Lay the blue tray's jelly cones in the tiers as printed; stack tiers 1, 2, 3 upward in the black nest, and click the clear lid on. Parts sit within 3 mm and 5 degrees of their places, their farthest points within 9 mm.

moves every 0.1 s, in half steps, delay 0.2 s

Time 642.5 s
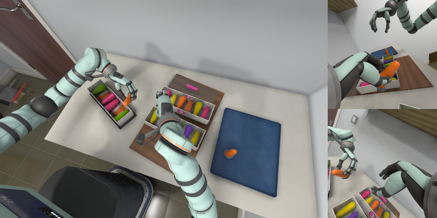C565 R488616309476587543512459590038t513514604i518564605m503565605e520635217 L450643332511586449405525520022t513478604i518445605m504444605e369631318

R509506487496504498500 L462526503523526495500
R509506487496504498500 L462526503522526493500
R510504486494504499500 L462524503523526492500
R510504486493502497500 L459526503523526495500
R510504486493502497500 L461526502523526495500
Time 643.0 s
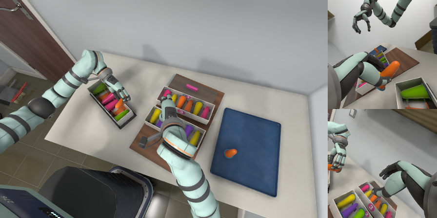C565 R492619305478589539515463592038t513514604i518564605m503565605e521634213 L440651334508594468416523548022t513478604i518445605m504444605e364634317

R510506486494504499500 L462526503522526493500t500488497
R511506488494504499500 L462526503522524493500e487516491
R510504489494504499500 L465524501520522494500
R508502490496504498500 L471520502518520495500
R505500492 L478512502512514497500
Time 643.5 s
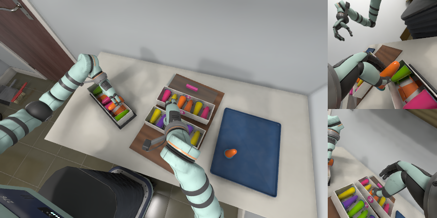C565 R495621302481592535517468593038t513514604i518564605m503565605e523632210 L430660336508599486431515571022t512478604i518445605m504444605e359638316

R501500494497500499500 L486506500506508498500
L492502498504504500500
hold
L499496498
hold
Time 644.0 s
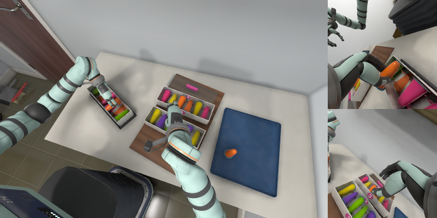C565 R496622301482592533517470594038t513514604i518564605m503565605e523631209 L427662337509599493437511577022t512478604i518445605m504444605e357640315

R499496498
hold
L499498498
L499504498
L499514498502498499500
L499532498
L499546498502500496500
L499550498
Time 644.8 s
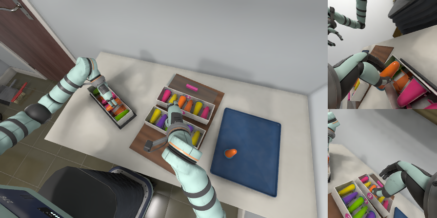C565 R496622301482592533517470594038t513514604i518564605m503565605e523631209 L427665337509599493436511576022t512478604i518445605m504444605e357642313

L497546499
L496532498
L498516497
L499506498
L499502498
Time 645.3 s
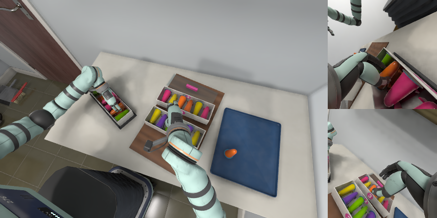C565 R496622301482592533517470594038t513514604i518564605m503565605e523631209 L427677337511599494437512576022t512478604i518445605m504444605e358646309

hold
hold
Lt499506500i500497500m500496500
Lt499508500
Lt499508500i499497500m500497499
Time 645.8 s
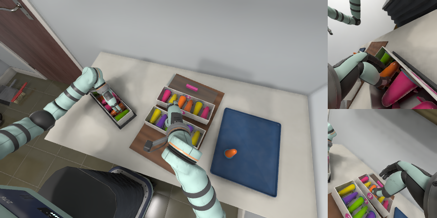C565 R496622301482592533517470594038t513514604i518564605m503565605e523631209 L427678337511599494437511576023t512479604i518444605m504443605e359646309

Lt499507500i499497500m500497500
Lt500501500i500496500
Lt500498500i500497500
Lt501495500i501499500
Lt500497500
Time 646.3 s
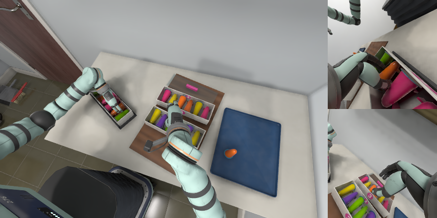C565 R496622301482592533517470594038t513514604i518564605m503565605e523631209 L427678337511599494437511576034t511486604i517439605m504439605e359646309

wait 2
L497494499
L497490499
L497478499
L494464499e498492508
L494446499e495486515
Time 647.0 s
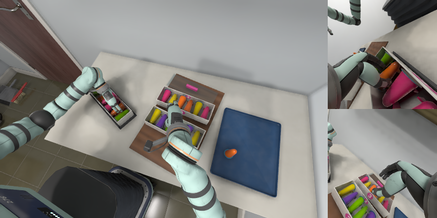C565 R496622301482592533517470594038t513514604i518564605m503565605e523631209 L427676337511599494437511576032t511483604i518439605m504439605e358646310

L496434500e494476520
L496440500
L497454499
L499472498
L497486499
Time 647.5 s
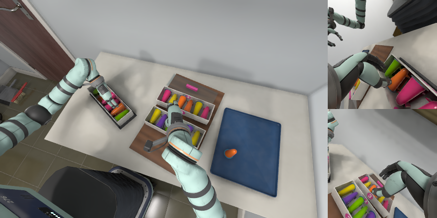C565 R496622301482592533517470594038t513514604i518564605m503565605e523631209 L426662337511599494437511576032t511483604i518439605m504439605e356640314

hold
hold
hold
L493498504499498498500t502501500i500499500m500499500
L485500514496498498500
L471502533492500495500
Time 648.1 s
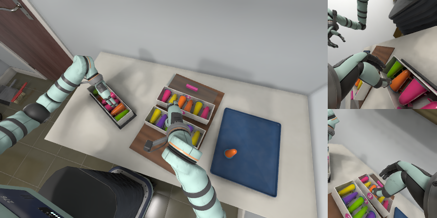C565 R496622301482592533517470594038t513514604i518564605m503565605e523631209 L426660337511599494436512576032t511483604i518439605m504439605e356640315

L458502549490498495500
L450504556488498493500
L452508555487498491500
L462508544491498494500
L475508528495498496500
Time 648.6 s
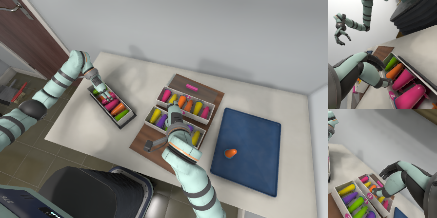C565 R496622301482592533517470594038t513514604i518564605m503565605e523631209 L417662349516598485436522574034t513484604i518438605m504438605e353634319

L485508514497500499500
L493508504
L497504499
L499502498
hold
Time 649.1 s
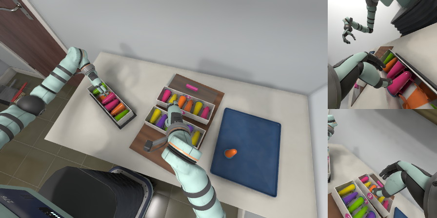C565 R496622301482592533517470594038t513514604i518564605m503565605e523631209 L412665355519596481436527572034t513484604i518438605m504438605e355632320

hold
hold
hold
L496500498
L496506500
L494514502
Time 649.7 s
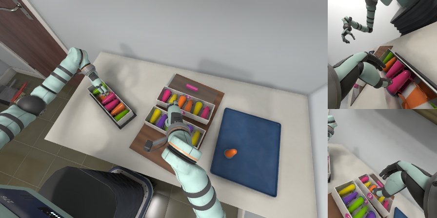C565 R496622301482592533517470594038t513514604i518564605m503565605e524631209 L412666355519596481436527572034t513484604i518438605m504438605e355632320

L494520502
L496526500
L499528498
L500524496
L501522494
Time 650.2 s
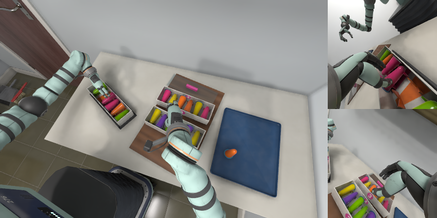C565 R496622301482592533517470594038t513514604i518564605m503565605e523631209 L411673356519596481436527572034t513484604i518438605m504438605e357633319

L503520493
L503514493
L501508494
L500504496
hold
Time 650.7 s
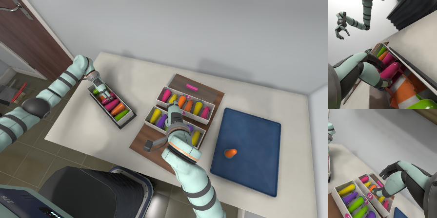C565 R496622301482592533517470594038t513514604i518564605m503565605e524631209 L412678355519596481436527572034t513484604i518438605m504438605e359635318

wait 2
L498498497t500495500i500505500m500505500
hold
L499498498i500505500m500505500
Lt499500500i500501500m500499500
Lt500496499i499502499m500500499
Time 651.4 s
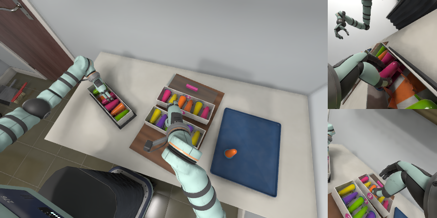C565 R496622301482592533517470594038t513514604i518564605m503565605e523631209 L412679355519596481436527572027t513481604i518442605m504442605e359635318

Lt500491498i499505498m500502499
Lt501488497i499507498m500504499
hold
L498494497t500489498i500507499
Lm500504499
L498492497
L497488495
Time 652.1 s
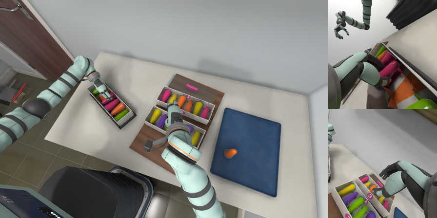C565 R496622301482592533517470594038t513514604i518564605m503565605e523631209 L412679355518596481436527572024t513479604i518444605m504442605e359635318

L497488495
L497488495
L496490498
L496492498
hold
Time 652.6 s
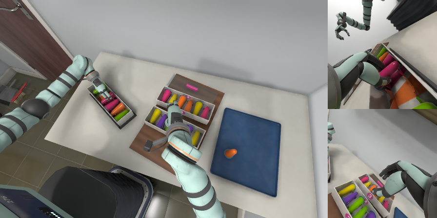C565 R496622301482592533517470594038t513514604i518564605m503565605e523631209 L412677354518596481436527572023t513479604i518444605m504442605e357635318

hold
hold
L499492498
L499486498
L498476497
L498464497
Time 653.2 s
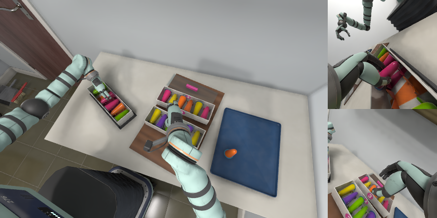C565 R496622301482592533517470594038t513514604i518564605m503565605e524631209 L412675354518596481436527572023t513479604i518444605m504442605e357635318

R497496499502500499500 L502446496
R496494500504500500500 L507432496498496501500
R497492502508498502500 L518430491495490503500
R496488505511494502500 L532434487492482505500e509488506
R494486506513494501500 L547442484488476508500e518494503
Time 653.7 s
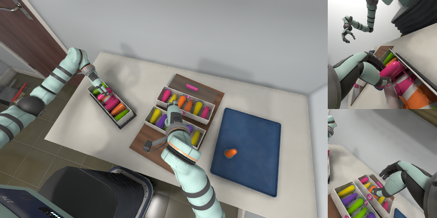C565 R496621302481591536517467593038t513514604i518564605m503565605e523633209 L414661353518596480433527570023t513479604i518444605m504442605e353632320

R493486507516494502500 L556450480486472511500e523494502
R494484509518492503500 L560456478486470511500
R494484509518492503500 L562458479486468511500
R493486507517494501500 L562458479486466511500
R493484507517494504500 L561458477486468511500
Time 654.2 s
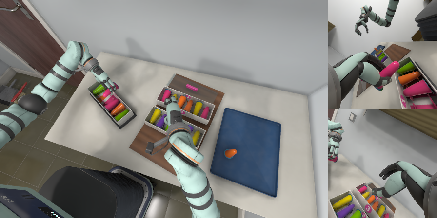C565 R494618305476585548511454588038t513514604i518564605m503565605e519639209 L429648348514595473415525546023t513479604i518444605m504442605e359630321

R494484509517492504500 L561458477486468511500
R494486509517492501500 L562460479484468512500
R492486510517494501500 L561460480486468511500
R492484510517494504500e476524511 L561458480486466511500
R491484508517492504500e476524511 L561458480486466511500
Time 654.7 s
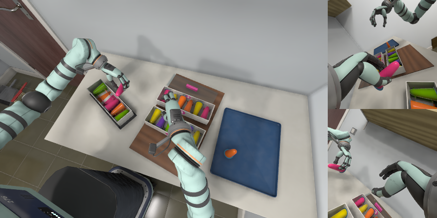C565 R493614308471576559507440580038t513514604i518564605m503565605e515644211 L447638343512592463403518514023t513479604i518444605m504442605e366626322

R493484507518492503500 L561458477486468511500
R494486509518494503500 L561458477486468511500
R492486510517494504500 L561458480486468511500
R492486510516492502500 L561458480486468511500
R492484510517492501500 L558458479486468511500
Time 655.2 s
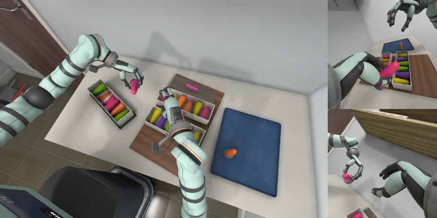C565 R491610311465564568504428570038t513514604i518564605m503565605e509650213 L465627337513588454402505482023t513479604i518444605m504442605e376617322

R493486507516494502500 L554462480488470510500
R494488506514496503500 L544468484491474508500
R495490503510496501500 L529476486494482506500
R494492502 L516484492495490503500
R494494502503498501500
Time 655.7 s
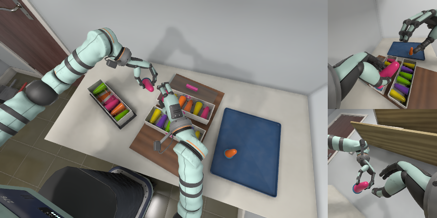C565 R490607314460554574501420560038t513514604i518564605m503565605e506652215 L479618332517584449410493458023t513479604i518444605m504442605e386607320

L499496498500498500500
hold
hold
R495500503t500503500i500497500m501497500
R490504511t500505500i500495500m501495500
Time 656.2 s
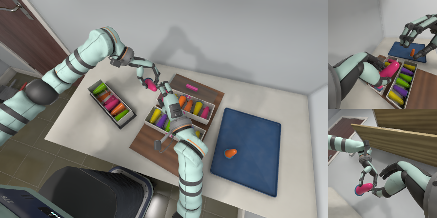C565 R490607314459553574501419559038t513514604i518564605m503565605e506652215 L480617332518584448411492456023t513479604i518444605m504442605e387606320

R484512520501498502500m500495500
R478518528i500498500m500499500
R475522535501498502500t499501500i500499500m500498500
R475522535501498502500t500502500i500498500e471512528
R480516525t500506499i500495499m500497499e475510523
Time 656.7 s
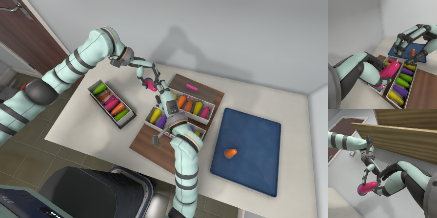C565 R486612321457552574501419558029t513519604i517560605m504561605e502654219 L480617332518584449411492456023t513479604i518444605m504442605e387606320

R485510517t500501500i500498500m500499500 Lt502489497
R491504508t500499500i500501500
R497500502 L496496498
hold
R497496499
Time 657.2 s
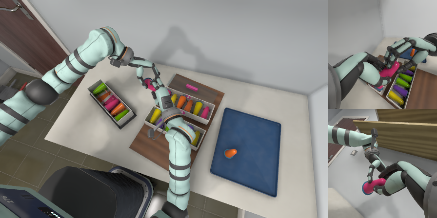C565 R483615325457552574502419558026t513520604i518558605m504559605e498656223 L480617332518584449411492456023t513479604i518444605m504442605e387606320

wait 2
Rt500502500i500498500m500497500
R494498499t500504500i500495500m500495500
Rm500495500
R497496499t500504500i500495500m500495500
Rt500499500i500495500m500500499
Ri500495500m500500499
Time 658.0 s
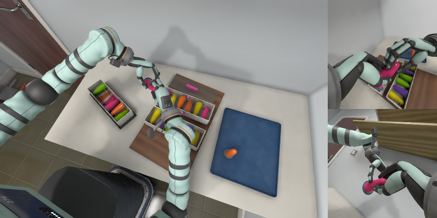C565 R482615326457552574502419558020t513522604i518555605m504555606e498656223 L480617332518584448411492456023t513479604i518444605m504442605e387606320

Rt500504499i500499499m500498499
Rt500510498i500497498m500496499
Rt500509499i500498499
Rt500508498i500496499
Rt501508498m500496499 Lt500490498m500505499
